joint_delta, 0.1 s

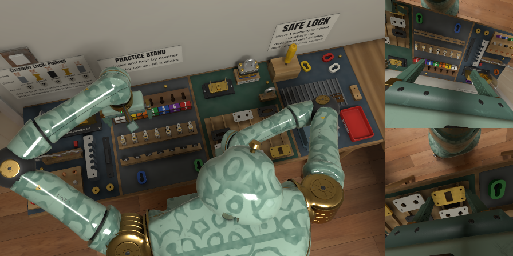R joints 79 32 -105 130 92 -100 133, 299 -103 20, 1 -1 -100, 0 100 -1, 75. L joints 136 46 -112 114 149 -104 95, 418 202 301, 0 -1 -100, 0 100 -1, 110. Torso joints 322. Base. Camera -12 98 1258, 35 -7 -93, -21 -98 0

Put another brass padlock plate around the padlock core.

R509499503503512498502492 B500500500
